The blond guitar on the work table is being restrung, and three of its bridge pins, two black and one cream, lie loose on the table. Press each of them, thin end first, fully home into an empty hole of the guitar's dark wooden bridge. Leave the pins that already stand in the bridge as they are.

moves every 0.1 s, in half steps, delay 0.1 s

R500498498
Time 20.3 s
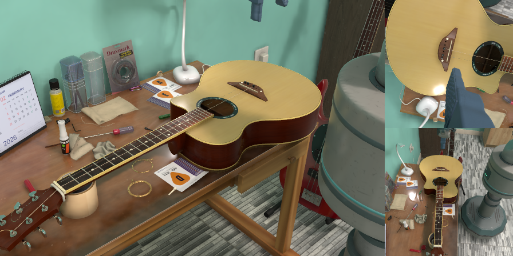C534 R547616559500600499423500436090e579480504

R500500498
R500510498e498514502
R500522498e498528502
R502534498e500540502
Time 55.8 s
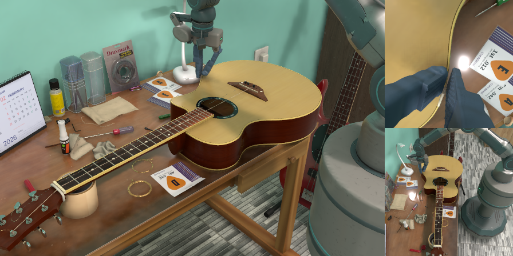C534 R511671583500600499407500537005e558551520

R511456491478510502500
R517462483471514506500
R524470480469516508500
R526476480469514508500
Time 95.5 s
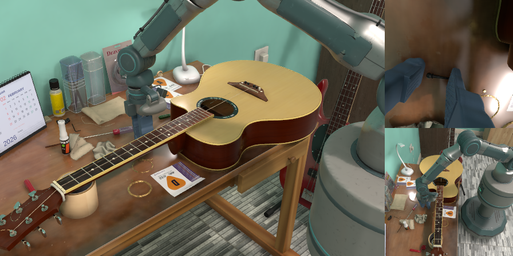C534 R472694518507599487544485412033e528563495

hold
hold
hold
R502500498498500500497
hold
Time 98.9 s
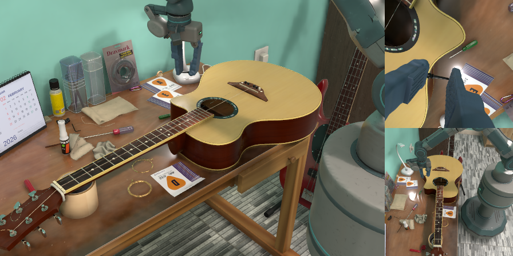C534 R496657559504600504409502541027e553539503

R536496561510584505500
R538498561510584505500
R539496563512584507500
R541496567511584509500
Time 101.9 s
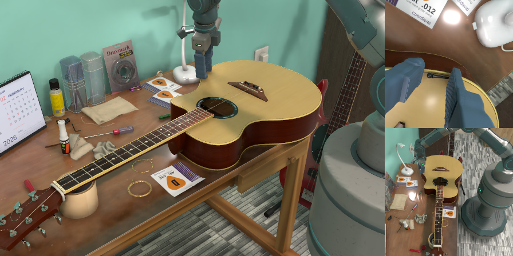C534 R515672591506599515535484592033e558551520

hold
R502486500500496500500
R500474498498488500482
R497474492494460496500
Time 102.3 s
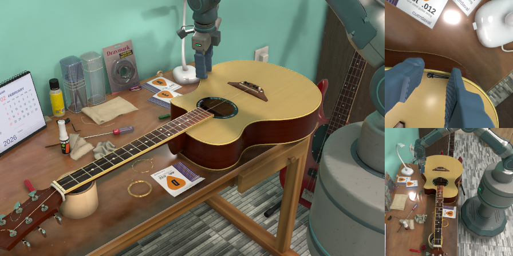C534 R515671591506599515534484593033e558551520

R493484483491430491500
R489494481489412491500
R489498481488406493500
R491500481488406495500
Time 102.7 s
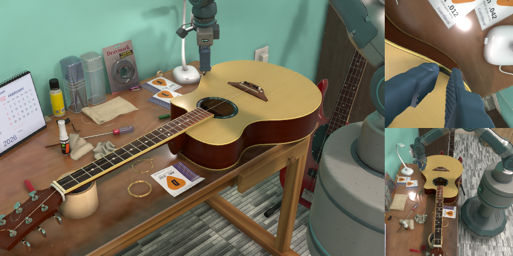C534 R514668589504599511491489599015e559549519

R493498481488408495500
R491498481488408497500
R492498479490410499500
R493502483492430501500
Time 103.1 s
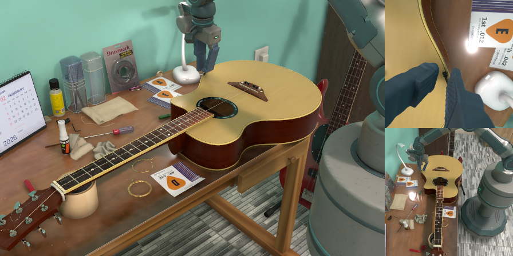C534 R512668586502600504430498572015e559550519

R495502488494452502500
R497502492496476502500
hold
R502498498500498500500
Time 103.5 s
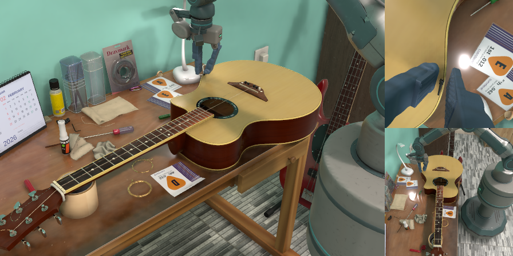C534 R510669583500600500409500540015e558550520

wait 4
R500496498
hold
hold
R500498498
hold
hold
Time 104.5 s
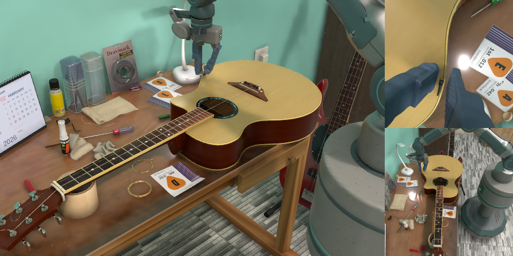C534 R510669583500600500408500540015e558550520

R502504498500496500500
R504512500500494500500
R504516500500494500500
R502516500
R504512498
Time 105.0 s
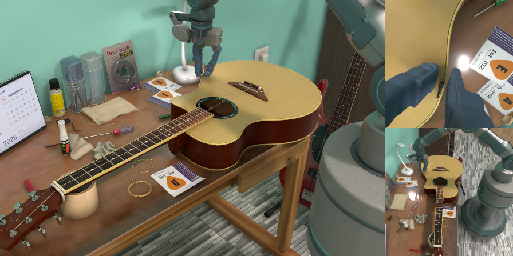C534 R511672583500600500407500536015e558552520

R504508496502500500496
R504506496
R502506496
R502506498
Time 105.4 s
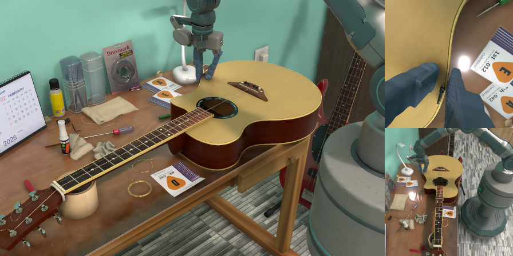C534 R511674583500600501407500536012e558552521

hold
R502502498498500500497
hold
hold
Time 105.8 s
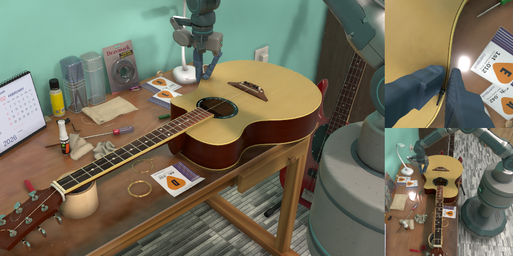C534 R511675583500600500407500536006e558553521

R502500500500502500497
hold
hold
hold
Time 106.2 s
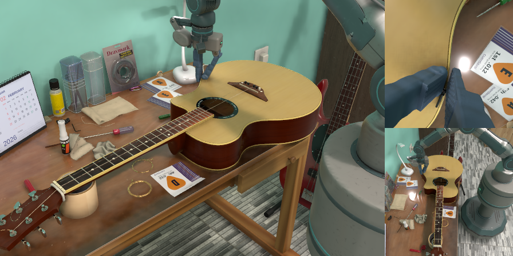C534 R511675583500600500407500537005e558553521

R502500498500500500505
hold
hold
hold
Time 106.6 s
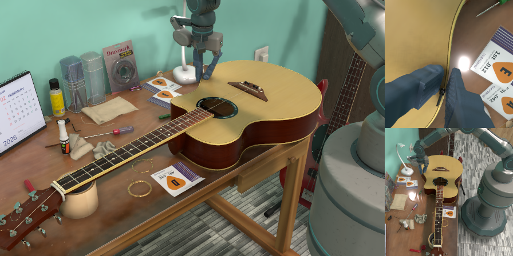C534 R511675583500600500407500537009e558553521

R502500498
R500498500
R498496500
R500494502
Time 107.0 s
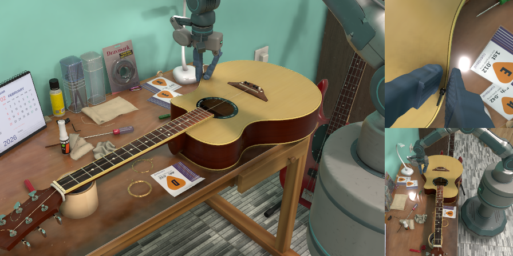C534 R511675583500600500407500537011e558553521

hold
hold
hold
R502498500
R504500500
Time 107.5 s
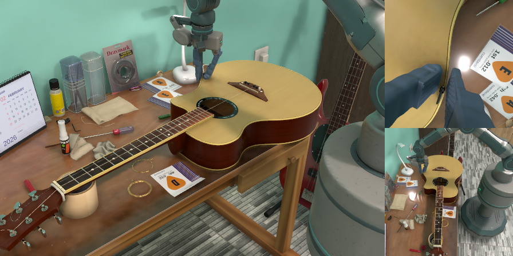C534 R511674583500600500407500537011e558553521

R504502498
R504502498
hold
R502502498500500500497
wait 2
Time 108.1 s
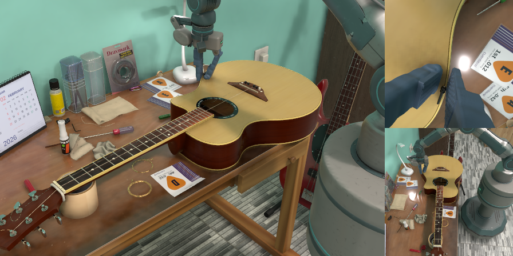C534 R511675583500600500407500536011e558553521

hold
R502500498500500500497
hold
hold
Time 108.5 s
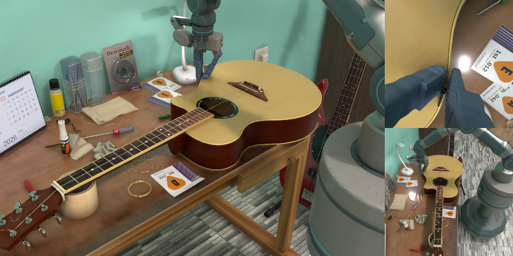C534 R511675583500600500407500536006e558553521

hold
R502482498
R502464498
R500450496494504502500
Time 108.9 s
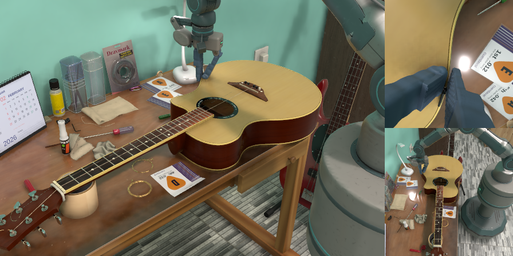C534 R511674583500600500407500536005e558553521

R500452494484508503500
R507458492476512504500
R513464487471514506500
R519472483471514508500
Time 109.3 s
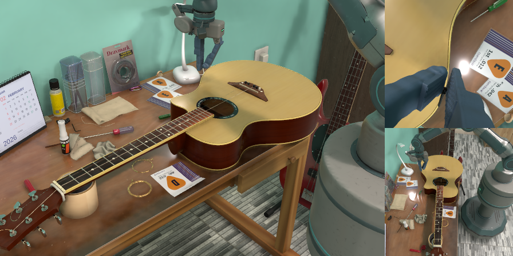C534 R512665583498599490409502541005e561551522

R521478482471514508500
R521482484471514510500
R521484484471516512500
R521488482471516514500
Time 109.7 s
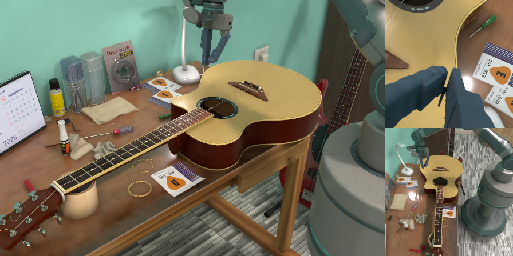C534 R516660579490595471413506550005e566552526

R521490482473518514500
R519490483473518516500
R519490483475518516500
R519492485477518518500
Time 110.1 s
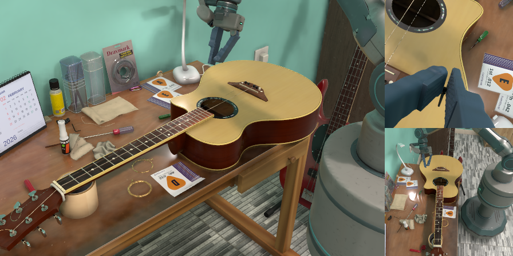C534 R520658576475586455420508559005e572554531

R517492485479520518500
R517494487479520518500
R517494487480520521500
R517494487482522521500
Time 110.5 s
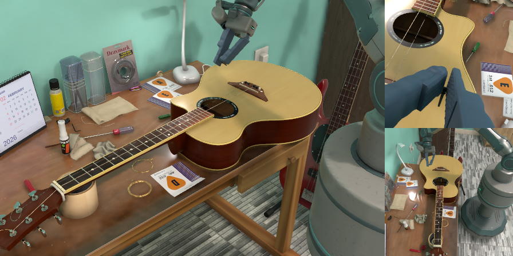C534 R523657573457573447428508569005e579555534

R517494487484524521500
R517494487484524521500
R519494487486524523500
R519494489488524523500
